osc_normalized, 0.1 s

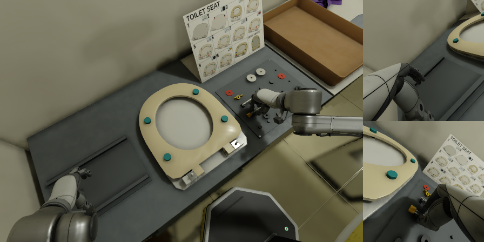R 463 -231 23, 3 0 -100, 100 0 3, 0, tips 17 39 134, 17 59 135, 7 47 72, -11 44 64. L 535 455 103, 0 -1 -100, -98 18 0, 83, tips 10 -1 134, 25 -101 135, 7 -101 136, -11 -43 71. Base. Camera 295 226 711, 40 -22 -89, -56 -83 -4

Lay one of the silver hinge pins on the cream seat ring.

[0.000, 0.000, 0.000, 0.000, 0.000, 0.000, 1.00, 0.000, 0.000, 0.000, 0.000, 0.000, 0.000, 0.000, 0.001, -0.012, 0.000, 0.000, 0.000, 0.001, 0.002, -0.002, 0.000, 0.000, 0.000, -0.62, 0.000, 0.000, 0.000, 0.000, 0.000, 0.000, 0.000, 0.000, 0.000, 0.000, 0.000, 0.000, 0.000, 0.000, 0.000]
